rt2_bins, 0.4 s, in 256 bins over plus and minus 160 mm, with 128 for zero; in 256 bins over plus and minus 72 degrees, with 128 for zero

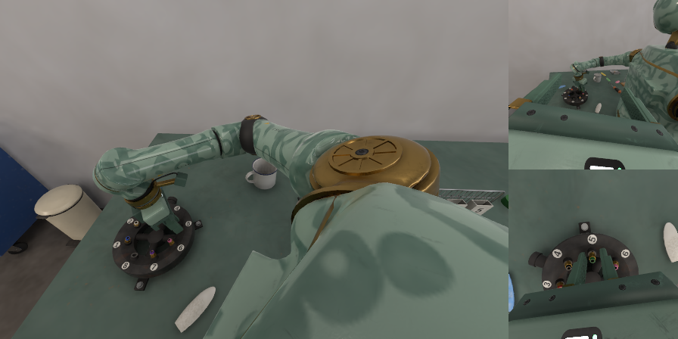R 422 -211 61, -18 -13 -97, -88 46 10, 25. L 314 240 408, 10 -99 -7, -99 -10 -12, 110. Base. Head -61 44. Camera 106 -72 529, 35 -63 -69, -87 -48 0

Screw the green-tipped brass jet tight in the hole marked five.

0 128 129 127 139 147 196 197 128 128 128 128 128 128 0 128 128 128 128 128
